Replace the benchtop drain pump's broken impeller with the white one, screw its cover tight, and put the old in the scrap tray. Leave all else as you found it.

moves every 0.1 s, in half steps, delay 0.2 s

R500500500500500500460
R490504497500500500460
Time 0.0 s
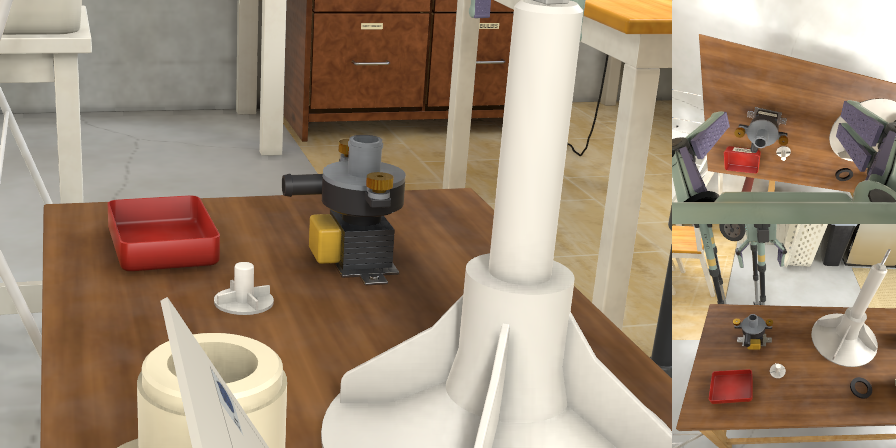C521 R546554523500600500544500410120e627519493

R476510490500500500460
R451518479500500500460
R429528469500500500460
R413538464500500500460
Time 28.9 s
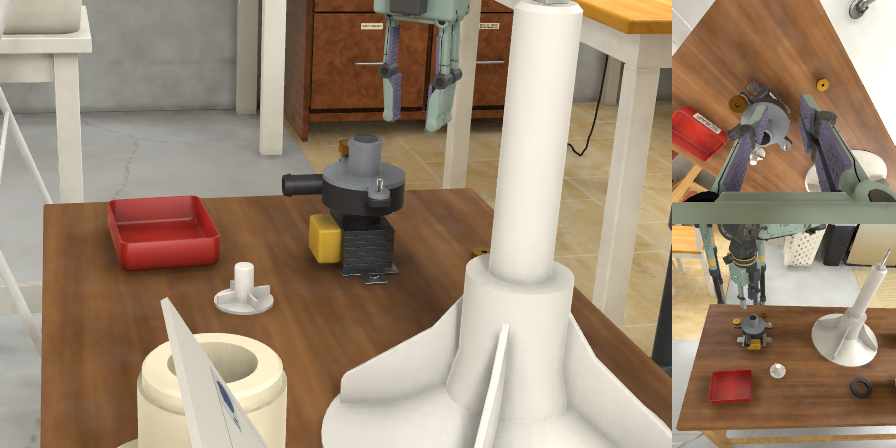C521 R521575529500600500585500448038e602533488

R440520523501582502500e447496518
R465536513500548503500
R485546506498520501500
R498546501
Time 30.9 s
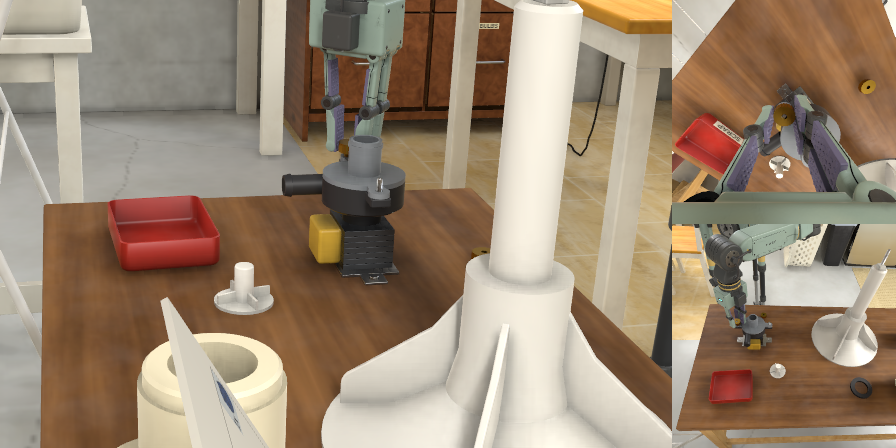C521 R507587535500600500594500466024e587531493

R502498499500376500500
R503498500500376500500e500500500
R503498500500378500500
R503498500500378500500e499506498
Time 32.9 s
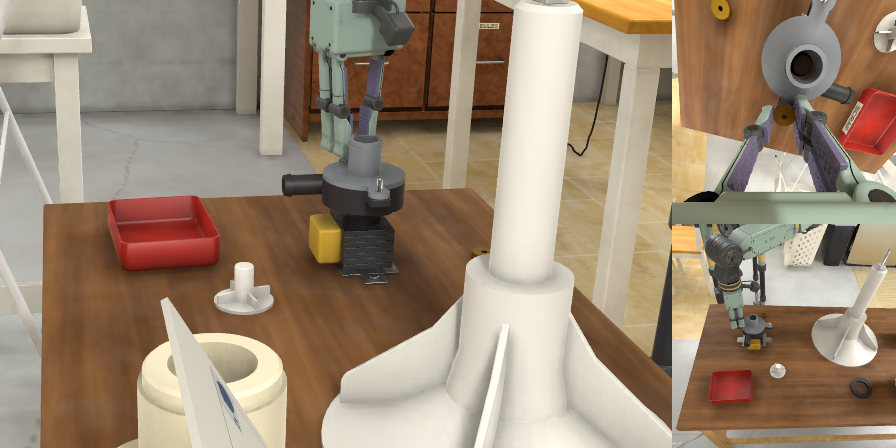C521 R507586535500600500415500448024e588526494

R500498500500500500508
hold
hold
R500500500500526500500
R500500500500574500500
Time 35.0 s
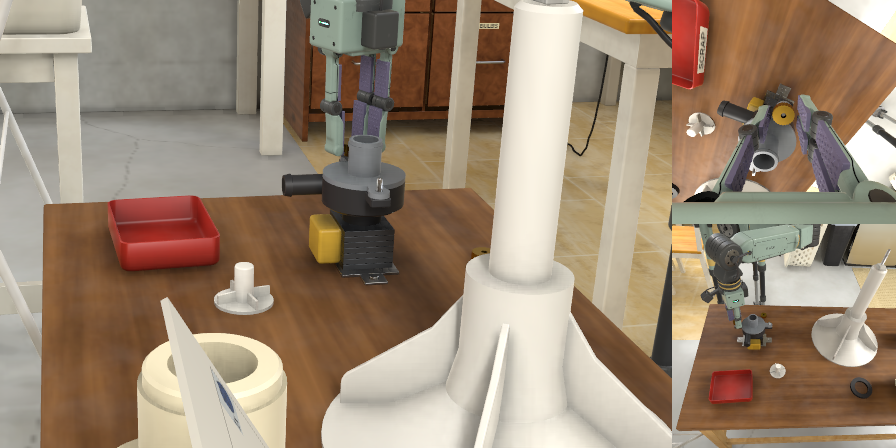C521 R507586535500600500585500552032e585540491

R500500500500624500500
R500502500500624500500e501494502
R500500500500624500500
R500498500500622500500
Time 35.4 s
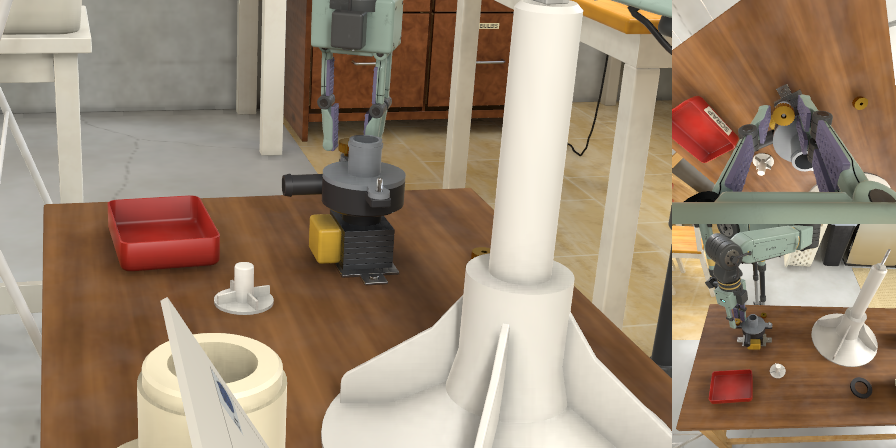C521 R507586535500600500594500465032e585541491

R498500501500596500483
R500500500500550500500
R500500500500514500500
hold
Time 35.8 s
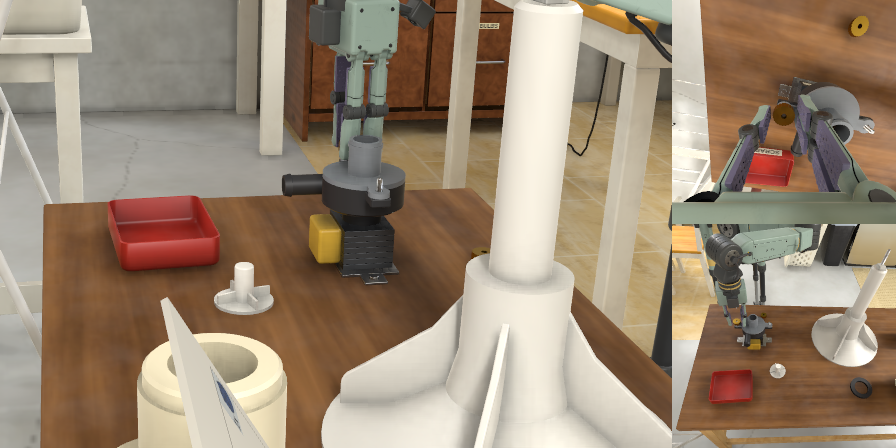C521 R507586535500600500538500407031e584542491

hold
R500500500
hold
hold
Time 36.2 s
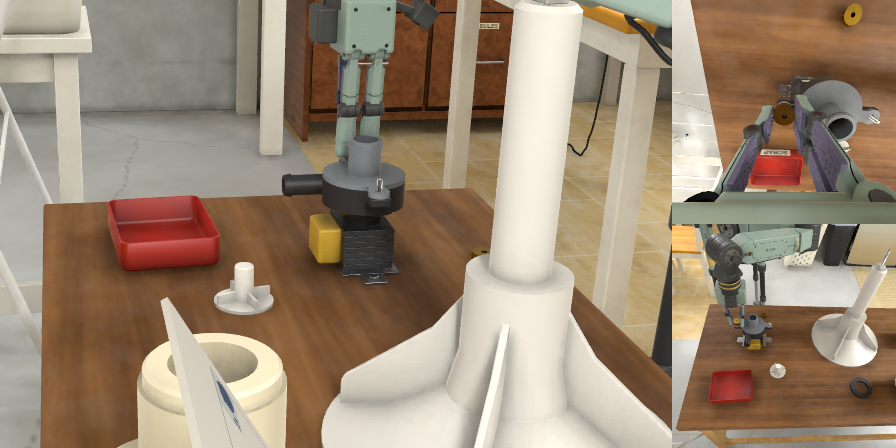C521 R507586535500600500532500405024e584543491

R500500500500472500500
R500500500500426500500
R500500500500390500500
R500500500500378500500
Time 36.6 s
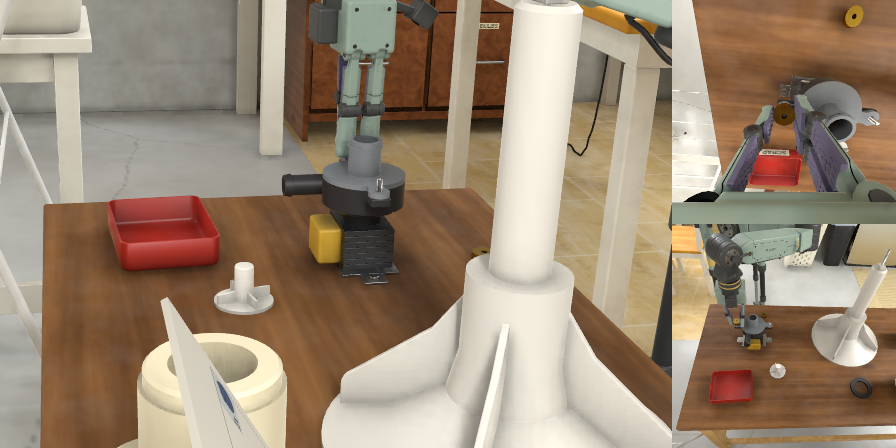C521 R507586535500600500538500408024e584542491

R500500500500374500500
R502500499500376500500
R502500499500378500500e510460507
R502500499500376500500
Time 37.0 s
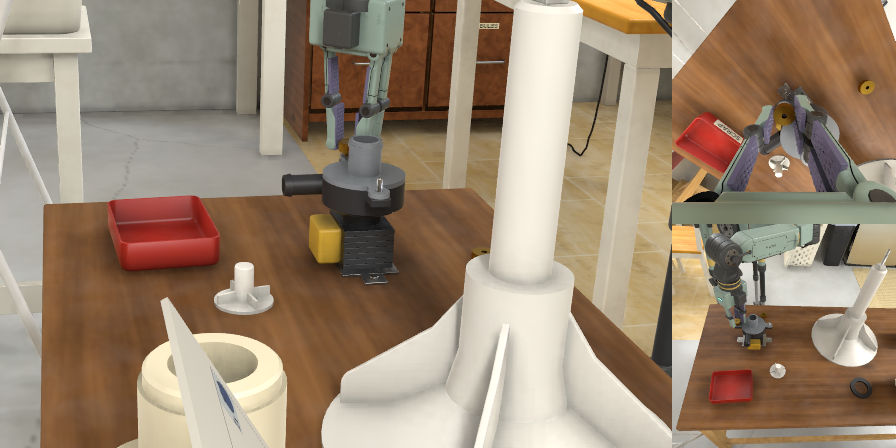C521 R507586535500600500594500467024e586537491

R502500499500374500500
R501500502500378500500e505478507
R501500502500376500500e501494502
R503500500500378500500e501494502
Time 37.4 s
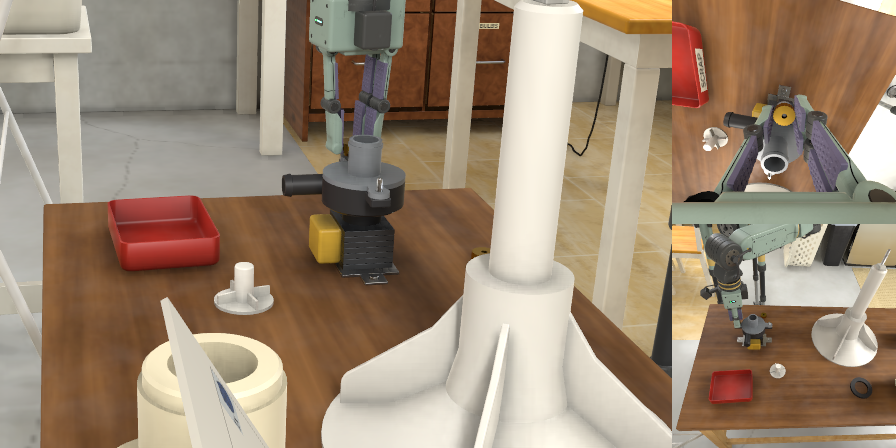C521 R507586535500600500585500553024e588529493

R503500500500378500500e499506498
R501500502500378500500
R501500502500378500500e499506498
R501500502500378500500e499504498
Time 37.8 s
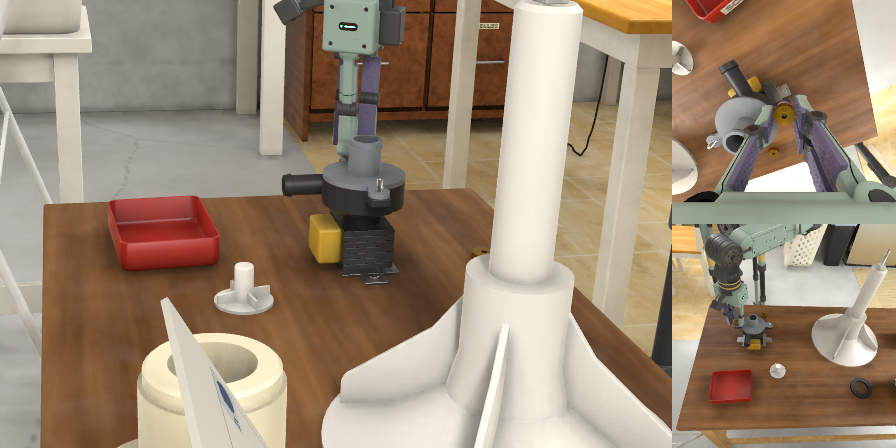C521 R507586535500600500511500599024e588528493

R501500502500378500500e499504498
R501500502500374500500e500500500
R501500502500374500500e501496502
R501500502500376500500e497506500
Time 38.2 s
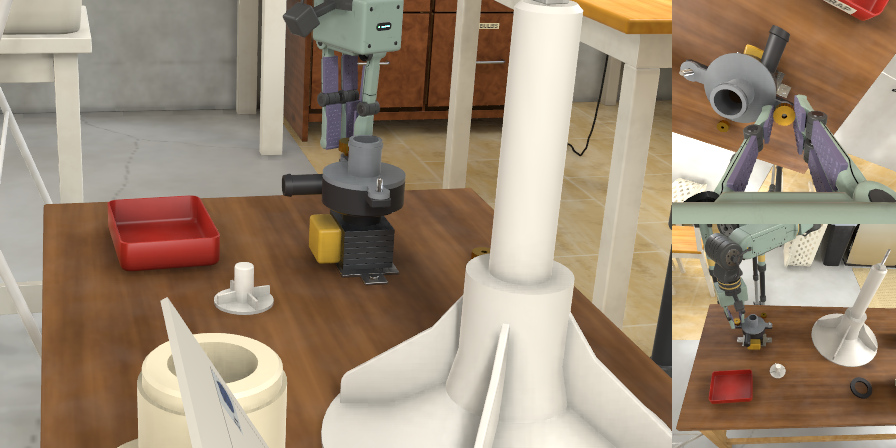C521 R507586535500600500430500572024e588528493

R501500502500378500500
R500500500500376500500
R500500500500404500500
R500500500500452500500
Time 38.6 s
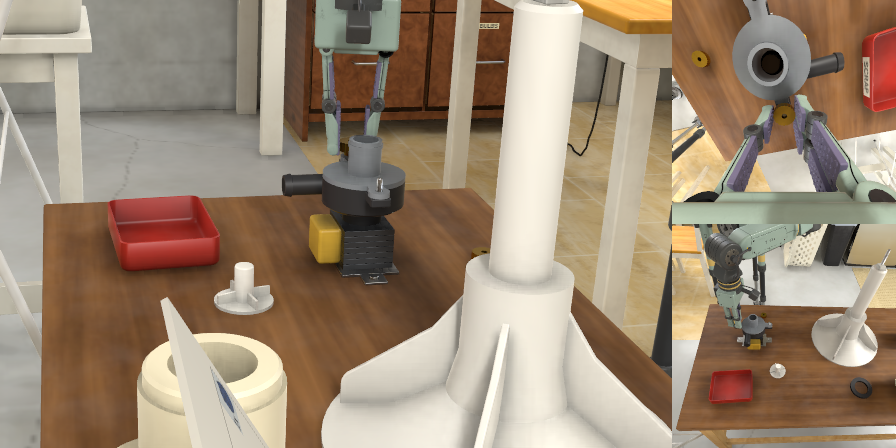C521 R507586535500600500401500489024e588527494

hold
hold
R500500500500500500510
R500500500500500500508
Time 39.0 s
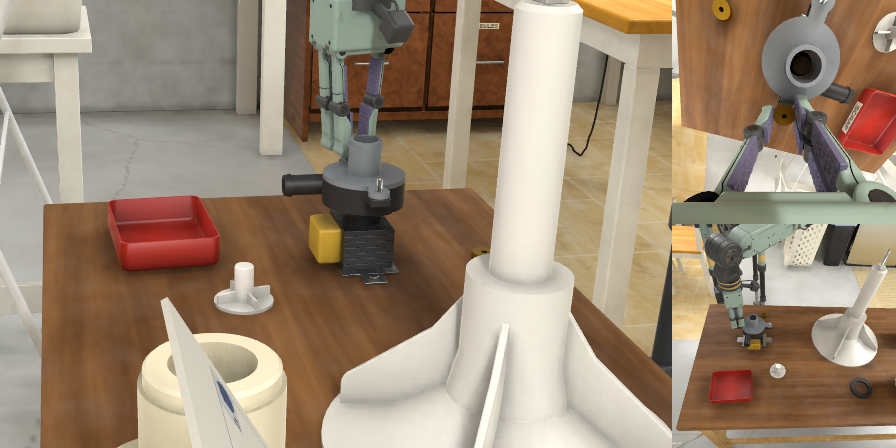C521 R507586535500600500415500448024e589523495

hold
hold
R500500500500508500500
R500500500500550500500e494524492
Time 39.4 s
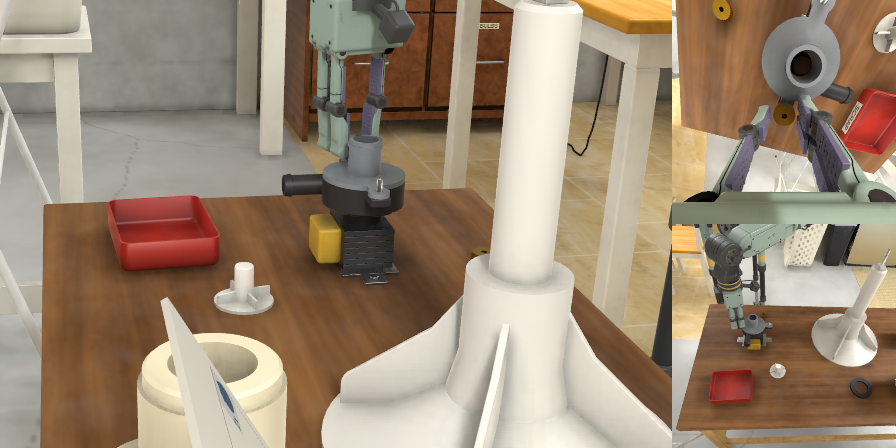C521 R507586535500600500415500448032e589523495

R500500500500596500500
R500502500500618500500
R500500500500624500500
R498500501500624500500
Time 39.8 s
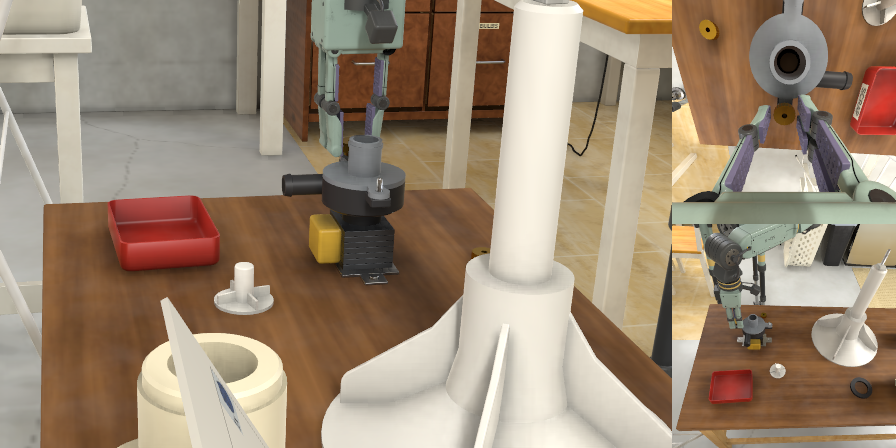C521 R507586535500600500402500480032e588527494

R500500500500622500500
R500502500500622500500
R500500500500624500500e491536494
R500500500500622500500
